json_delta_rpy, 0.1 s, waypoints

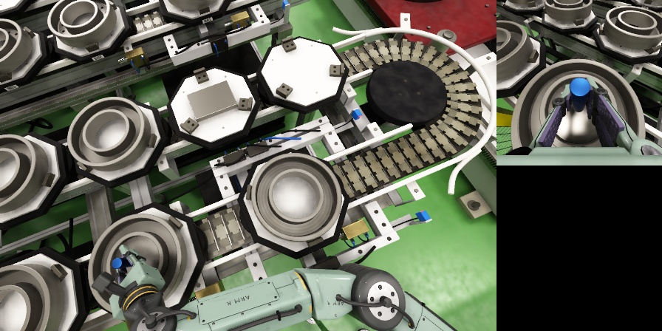R 179 822 998, 16 75 -64, 98 -20 1, 20. Camera 323 542 1575, 28 17 -94, 39 -92 -5

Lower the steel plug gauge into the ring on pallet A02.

{"arm": {"position": {"x": -0.1, "y": -0.8, "z": -22.6}, "rotation": {"roll": 0.1, "pitch": 0.1, "yaw": 0.0}, "grip": 0.00}}
